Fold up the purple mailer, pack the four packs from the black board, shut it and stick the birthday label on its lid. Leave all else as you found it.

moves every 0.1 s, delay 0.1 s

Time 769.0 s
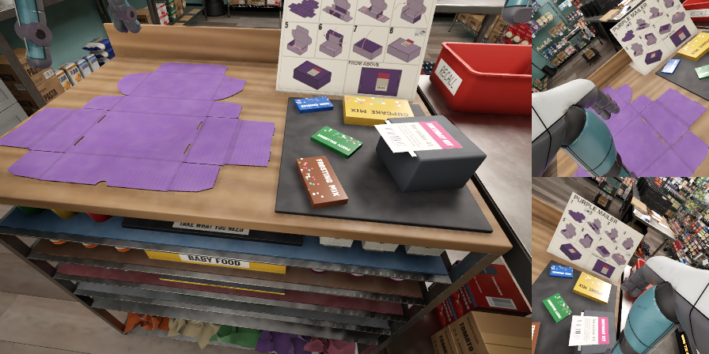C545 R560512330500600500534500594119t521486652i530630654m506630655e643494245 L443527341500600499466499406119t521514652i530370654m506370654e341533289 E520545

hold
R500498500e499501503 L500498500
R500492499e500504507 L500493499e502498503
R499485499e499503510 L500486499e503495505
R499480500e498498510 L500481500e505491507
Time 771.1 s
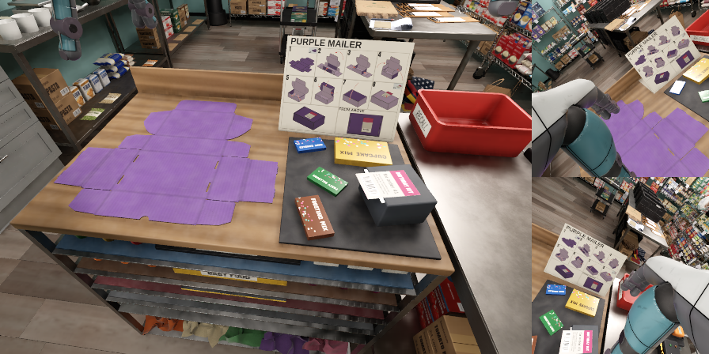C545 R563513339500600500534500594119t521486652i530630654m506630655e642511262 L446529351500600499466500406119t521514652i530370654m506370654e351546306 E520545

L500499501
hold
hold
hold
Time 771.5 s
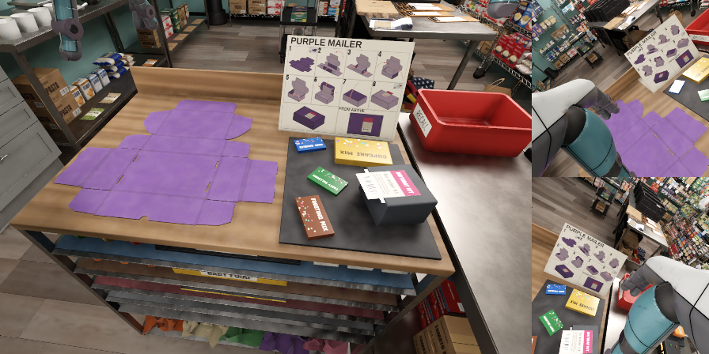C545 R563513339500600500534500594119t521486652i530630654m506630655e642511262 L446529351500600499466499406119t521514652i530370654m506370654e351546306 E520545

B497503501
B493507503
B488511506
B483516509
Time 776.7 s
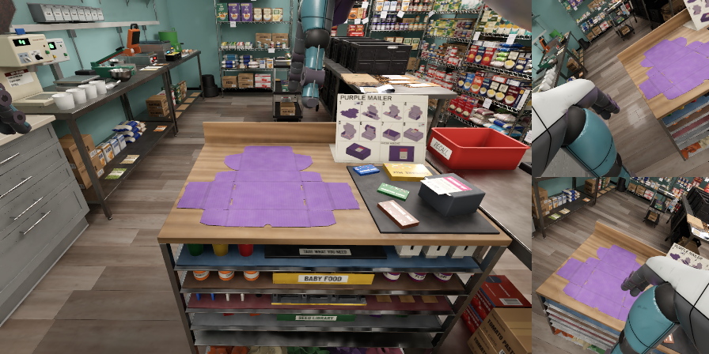C532 R513523348476596486501515599119t521486652i530630654m506630655e625521305 L408533323501600499500499400119t521514652i530370654m506370654e334551249 E500531

R477505488483505523500e511511494
R477502486480507525500e511514495
R477496487477509527500e511515494
R478492488473510528500e512516493
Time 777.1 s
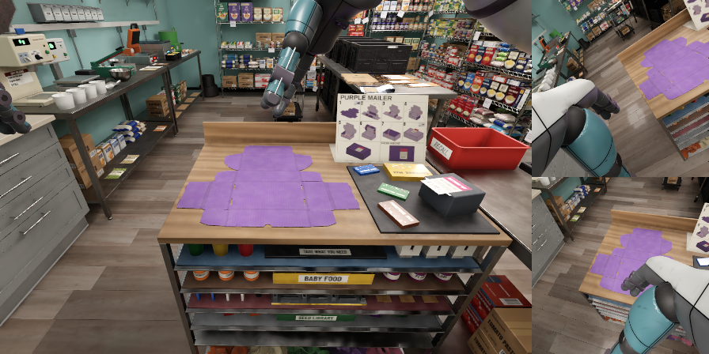C532 R501524342444575466500541591119t521486652i530630654m506630654e630526303 L408534323501600499500499400119t521514652i530370654m506370654e334551249 E500531

R480485490470512529500e513517492
R483480495466514530500e513516491
R488474500463515530500e514517490
R494470507459516530500e514517489
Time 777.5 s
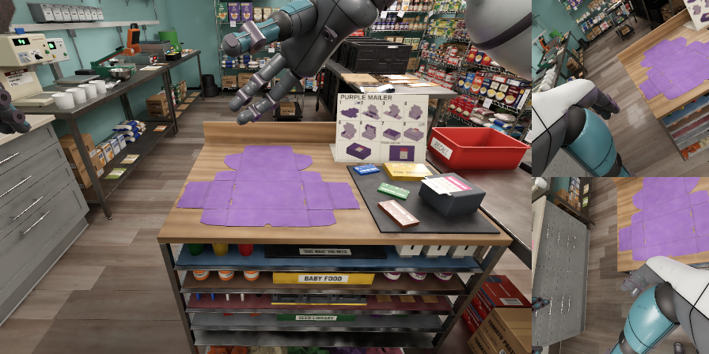C532 R491514338414525456490576564119t521486652i530630654m506630654e635532299 L408533323501600499500499400119t521514652i530370654m506370654e334551249 E500531

R500469515456517530500e513518489
R507469524454517529500e514519488
R515472533452517529500e514518487
R523476542450517529500e514517486
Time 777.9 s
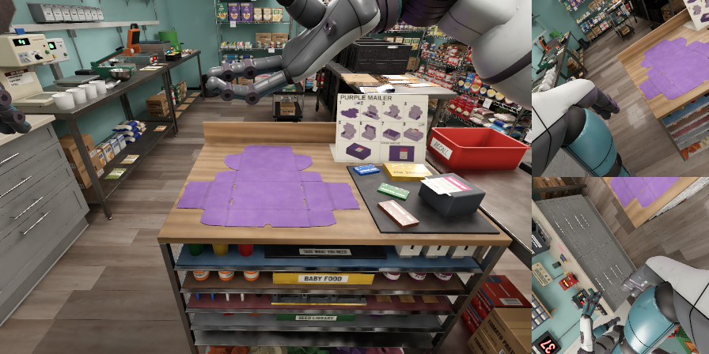C532 R492498347408464484462592512119t521486652i530630654m506630654e641539294 L408533323501600499500499400119t521514652i530370654m506370654e334551249 E500531

R530483549448516528500e512517487
R536492553448515528500e513516486
R541502556448514529500e513515485
R545513557448514529500
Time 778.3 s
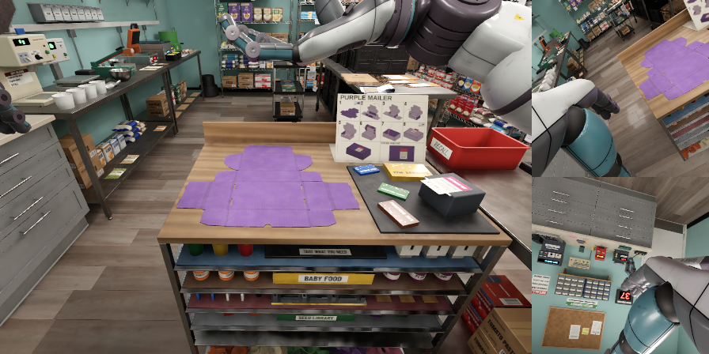C532 R506491371433440544426557464119t521486652i530630654m506630654e646545288 L408533323501600499500499400119t521514652i530370654m506370654e334551249 E500531

R548522555450514528500
R549533551451513528500
R549539545453513528500
R548545540456513527500
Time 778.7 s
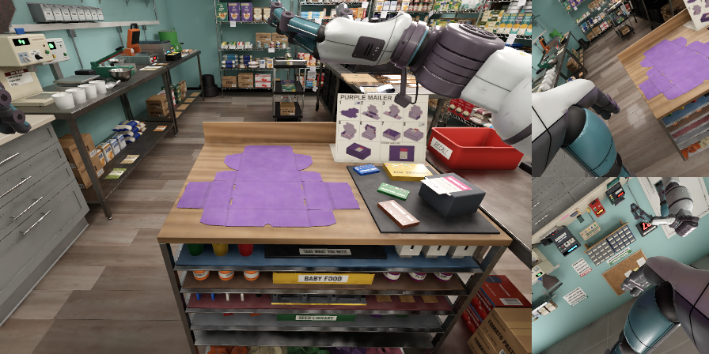C532 R528504396466471590408490462119t521486652i530630654m506630654e651550282 L408533323501600499500499400119t521514652i530370654m506370654e334551249 E500531

R546549533459513526500
R544552526461513525500
R540552519464512523500
R536550513467512521500
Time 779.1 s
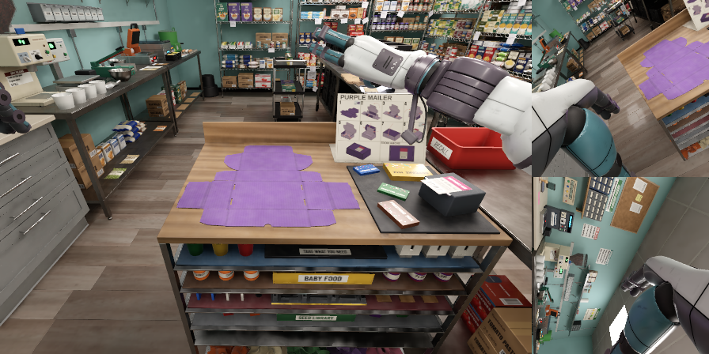C532 R548527410485521597418443500119t521486652i530630654m506630654e655553276 L408533323501600499500499400119t521514652i530370654m506370654e334551249 E500531

R531548508471512519500
R527544504474511517500
R523539502477510515500
R519533499481509513500
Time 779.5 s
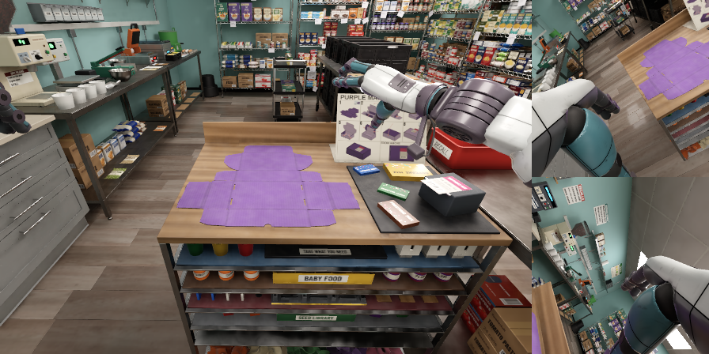C532 R561549412489556582440431539119t521486652i530630654m506630654e657556272 L408533323501600499500499400119t521514652i530370654m506370654e334551249 E500531

R515527498484508510500
R512521498488506507500
R508514498492504505500
R505508498495503503500
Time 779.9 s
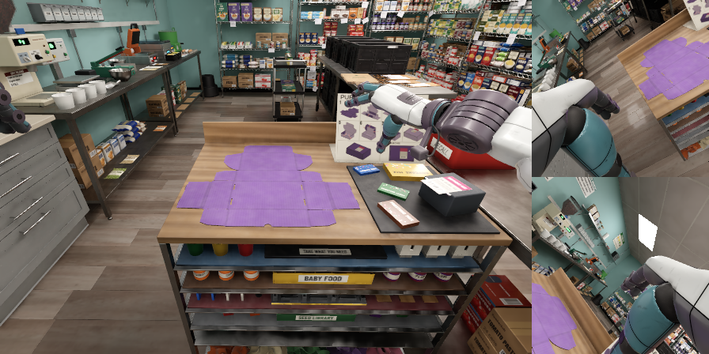C532 R567561411487571570454434559119t521486652i530630654m506630654e658558270 L408533323501600499500499400119t521514652i530370654m506370654e334551249 E500531

hold
R500501500
hold
hold
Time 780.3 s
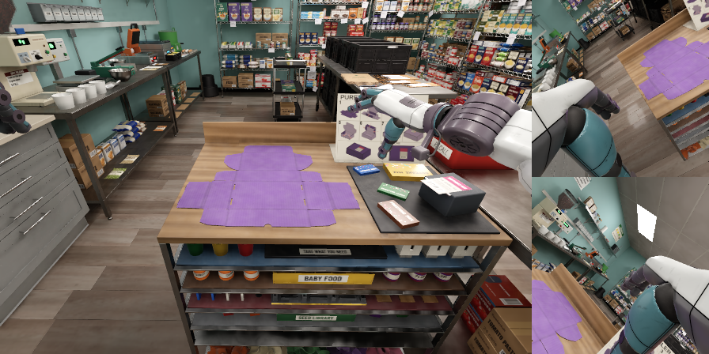C532 R568562411487572568457435562119t521486652i530630654m506630654e658558270 L408533323501600499500499400119t521514652i530370654m506370654e334551249 E500531

hold
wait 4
R499507504496502500500 L506511518e503498507
R497514507491505500500 L512523537499500501500e508503521
R496518510489506500500 L515529546498500501500
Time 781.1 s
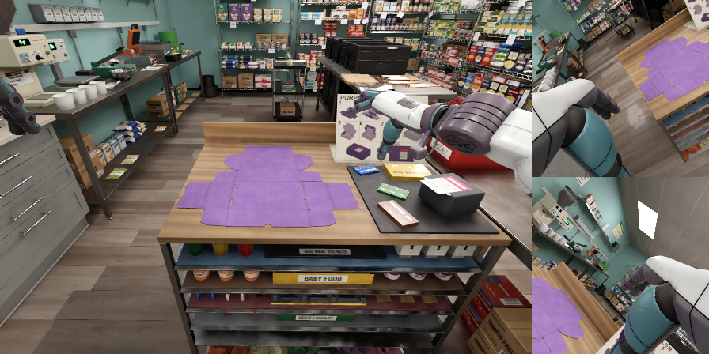C532 R568565412489576564459438567119t521486652i530630654m506630654e656558274 L411538331500600498500498400119t521514652i530370654m506370654e336552254 E500531

R495518511489507499500e490497517 L515529547
R495517510489507499500e489496518 L515528545499499500500
R495514508490506499500e488498518 L514526543499499501500
R496514508490506500500e487497519 L514526543
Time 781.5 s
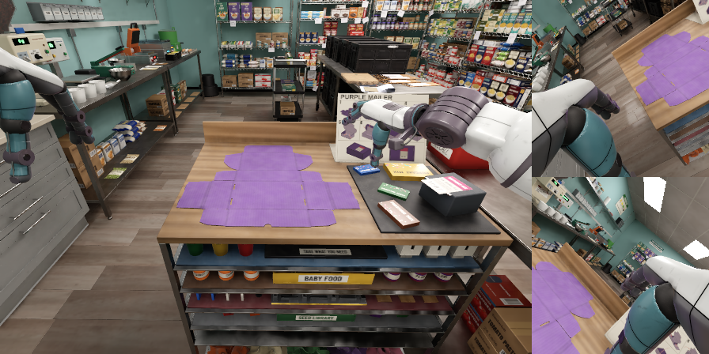C532 R566573415495586551466451580119t521486652i530630654m506630654e652557281 L417550350500600495501495400119t521514652i530370654m506370654e343559268 E500531

R496516510490507500500 L515528544500500501500
R495516511490507499500 L515529544499500501500
R495516511489506499500 L514528545
R495515511489506499500 L514528544500499501500
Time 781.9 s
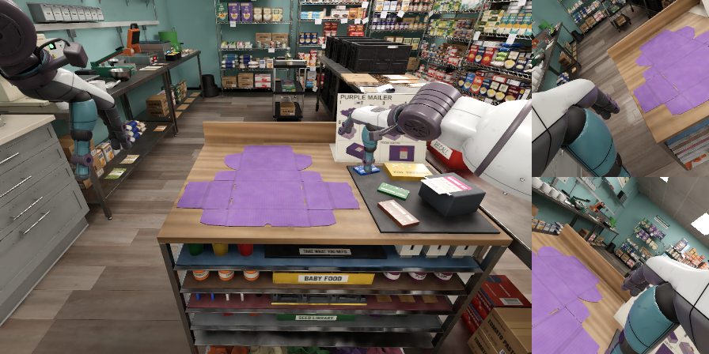C532 R564580419500593537474465590119t521486652i530630654m506630654e645556289 L422561369499600493501493400119t521514652i530370654m506370654e352565280 E500531

R495514511490506499500 L515528543500499501500
R495515511490506500500 L515527544500500501500e522508524
R495516512490507500500 L514528544499500501500
R495516513490507499500 L514528544
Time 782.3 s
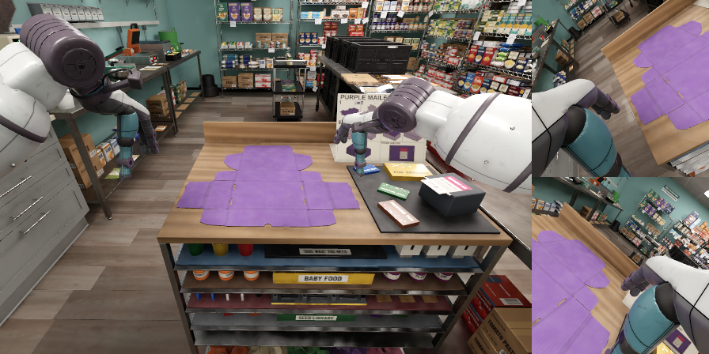C532 R562587424503598521483479596119t521486652i530630654m506630654e637556298 L428573387498599490502490400119t521514652i530370654m506370654e362569292 E500531

R494516513490506499500 L515528544500499501500
R494515513490506499500 L515527544500499501500
R495514514490506499500 L515527544500500501500
R496515514490506500500 L514527544500500501500
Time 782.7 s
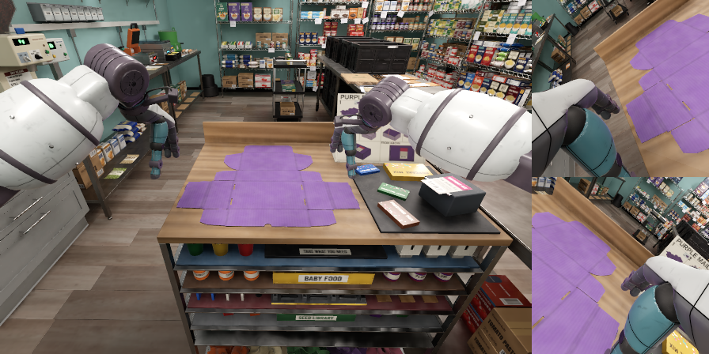C532 R560594429505600505492495600119t521486652i530630654m506630654e626556307 L434584406497599488502488401119t521514652i530370654m506370654e375572302 E500531

R495516514490506500500e474496519 L515528544
R495517514491506499500 L515528543500499501500
R496518513492506499500 L514529542
R497523511494504499500 L512532538500500501500
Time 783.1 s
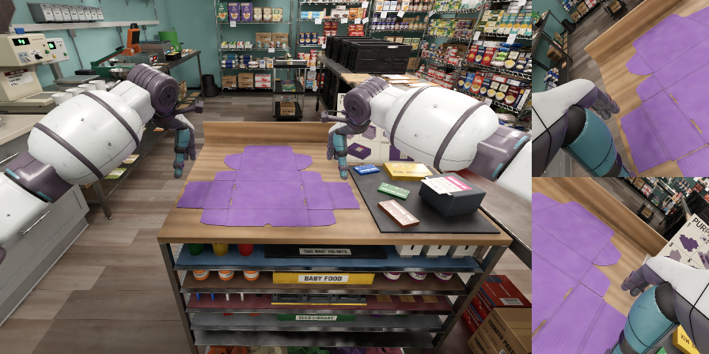C532 R558601434504599490501510599119t521486652i530630654m506630654e615555315 L440596425496599486503486401119t521514652i530370654m506370654e390574312 E500531

R498527510496502499500 L510536533
R499530508 L508541526
R500530506500501500500 L504542518
R500519503 L501528509
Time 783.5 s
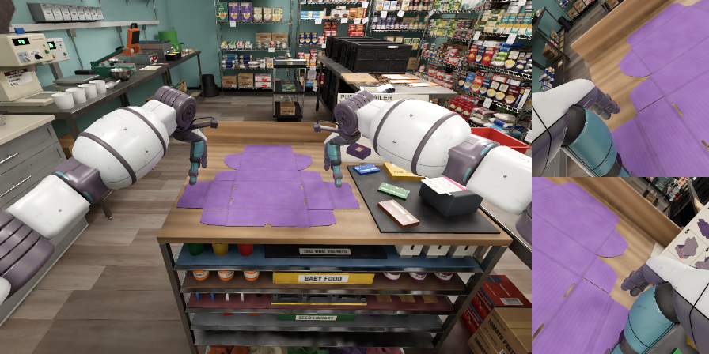C532 R557614437505599486503514599119t521486652i530630654m506630654e608560317 L443613436495599485503485401119t521514652i530370654m506370654e400578317 E500531

L500510503501500500500
hold
hold
R500502500 L500502499
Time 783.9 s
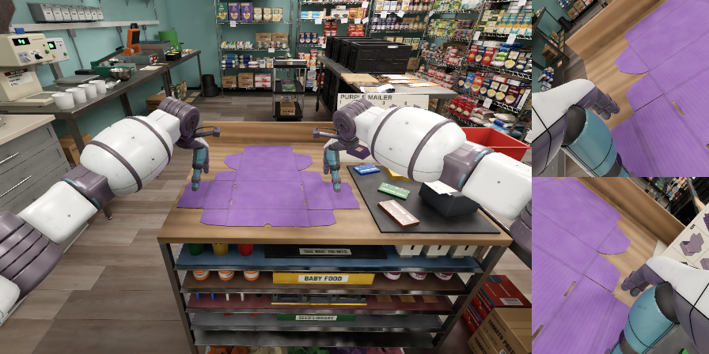C532 R558615438505599486503514599119t521486652i530630654m506630654e608561318 L443615437495599486503486401119t521514652i530370654m506370654e401579317 E500531

R500513500 L500512499
R500521499 L500521499
R500517499 L500518499
R500507499 L500508499
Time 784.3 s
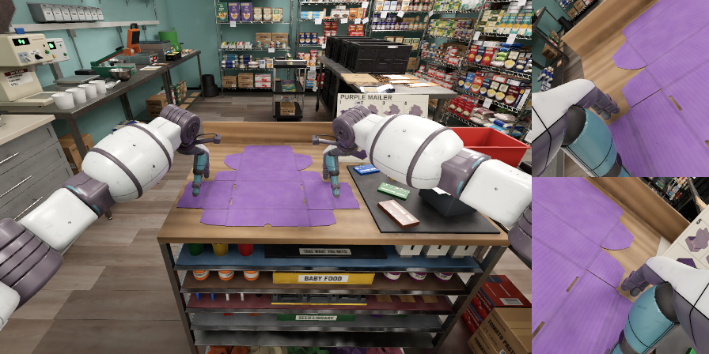C532 R557621437505599486503514599119t521486652i530630654m506630654e608564317 L443622437495599486503486401119t521514652i530370654m506370654e401582315 E500531

R500503498 L500501499
L500502499
L500503500
L500504501
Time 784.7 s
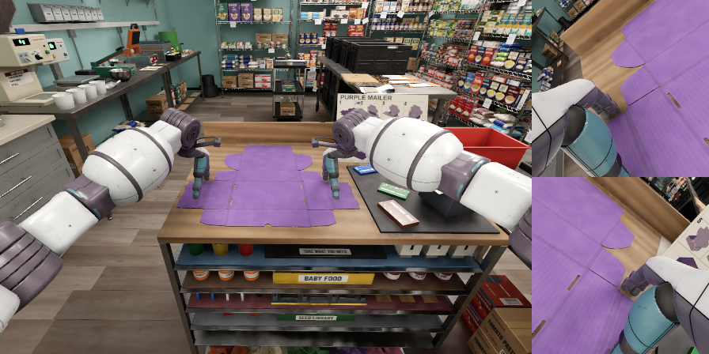C532 R557622437505599487503513599119t521486652i530630654m506631654e609564317 L443622437495599486503487401119t521514652i530370654m506370654e401583315 E500531

R500503501
hold
Rm500499501
Rm501499501
hold
Rm501499501
R501503500
R503503501 L503504503m500499501
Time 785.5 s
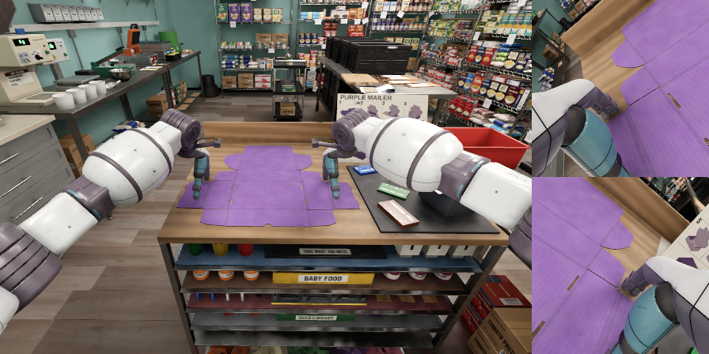C532 R558621437505599487503512599119t521486652i530630654m506631655e609564317 L443622437495599487503487401119t521514652i530370654m506370654e401583315 E500531

R505503501m500498500 L507504504
R504503494 L506504496
R503503484 L503505485m501498500
R501502475 L500504476m502500500
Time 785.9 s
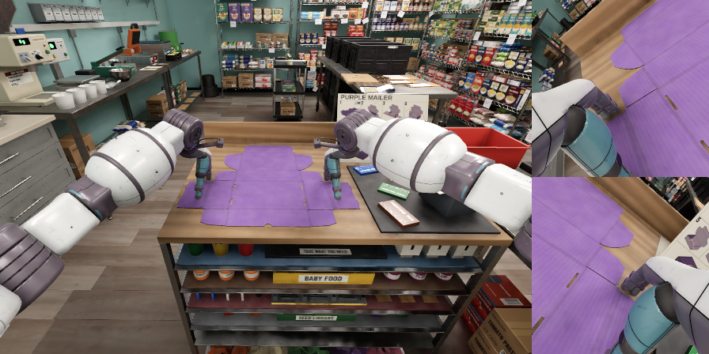C532 R559622434505599488503512599119t521486652i530630653m506632654e612565315 L445622435495599488504488401119t521514652i530370654m505366654e399584314 E500531

R501502471 L499504471
R500502469e521498487 L499503470m501504501
R500502469m499498500 L499503470m501504501
R500502469498501500500 L499504470m500505501
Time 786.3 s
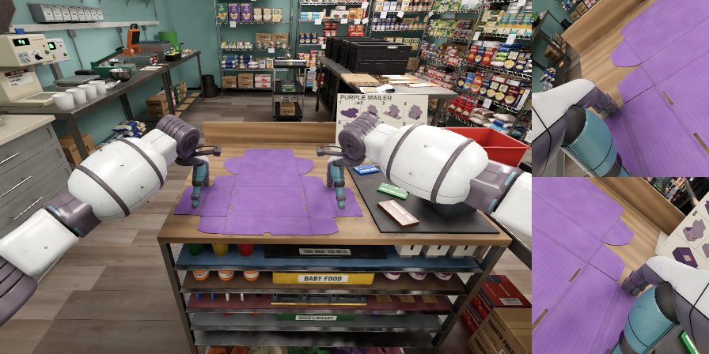C532 R559622422505599488503512599119t521486652i530630653m506630654e622565308 L445623422495599488503488401119t521514652i530369653m506368655e390589307 E500531

R500502469 L499504470i500501500m500504500e481505486
R500502470m500498501 L500504470m500504500e481503486
R500502470i500499500 L500503470i500501500m500504500
R500502469 L499503470
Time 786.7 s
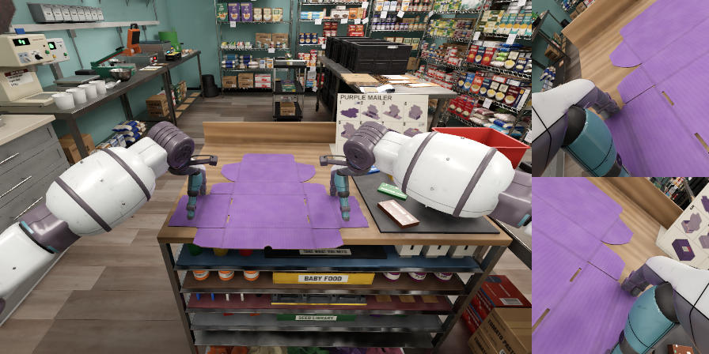C532 R559622409505599488504512599119t521486652i530630654m505630654e631566302 L445623409495599488503488401119t521514652i530370653m507370654e382591301 E500531

R500502469i500499500 L499503470i500502501m499503501
R500502469e515498486 L499503470
R501502471i500501500e514497487 L500503471i500501500
R501502479i500501500e510498491 L500503479498500500500i500501500
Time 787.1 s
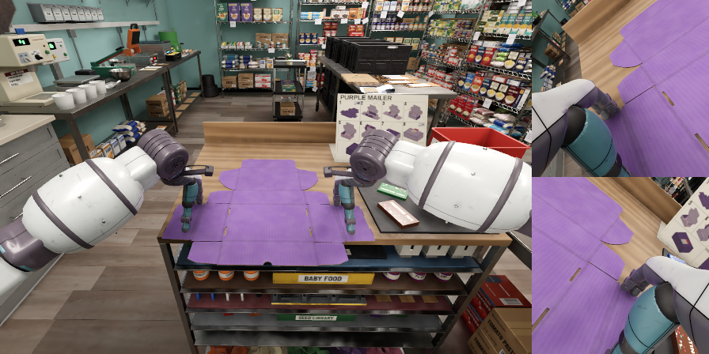C532 R559622396505599488504512599119t521486652i530630653m506630655e638566295 L445623397495599488503488401119t521514652i530371654m506371655e375593294 E500531

R500502488 L499503488m500501501
R500502495 L499503495i500501501
hold
L500504500i500501500m499501500
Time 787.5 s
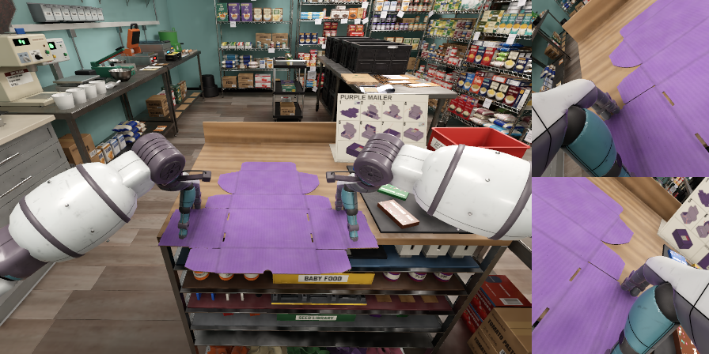C532 R559621392505599487504512599119t521486652i530630653m506631654e639565294 L445622393495599488503488401119t521514652i530371654m506370655e373593292 E500531

hold
R500500501 L500501500
R500488502 L500489502i500501500
R499476503499501501500m500497500 L499477505499500498500i500503501
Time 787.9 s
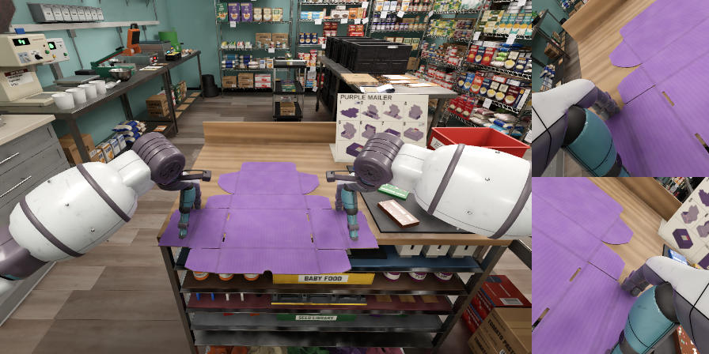C532 R559620392505599486504513599119t521486652i530630653m506629655e639565294 L445621393495599487503487401119t521514652i530372653m505371655e374592293 E500531

R489477499504504506500m501500500 L495477514500500492500i500500501m500499500
R478488493508506510500m500502500 L491487522502500487500i500499500e496497497
R473494491509507512500 L488494526503499484500i500498500
R472494491510508512500 L488494527503499482500
